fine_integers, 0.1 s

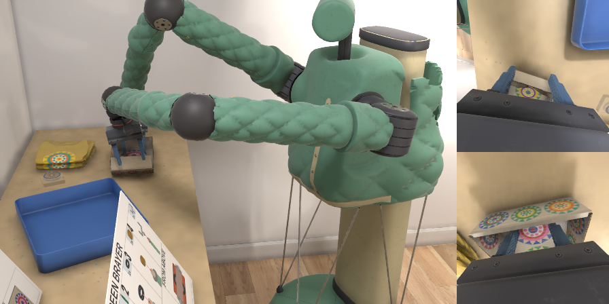R 581 -540 15, 4 15 -99, -96 28 0, 59. L 651 -313 91, -15 4 -99, 96 -24 -15, 68. Base. Camera 1041 1260 825, -39 -82 -41, -90 43 0
58126,-54029,1519,-18159,24086,1376,5939,65103,-31305,9144,-23815,-18488,1434,6820,0,0,0

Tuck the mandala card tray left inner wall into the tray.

58102,-54127,1111,-18133,24086,1408,5968,65324,-31435,5532,-23209,-18024,2136,6821,5,0,3
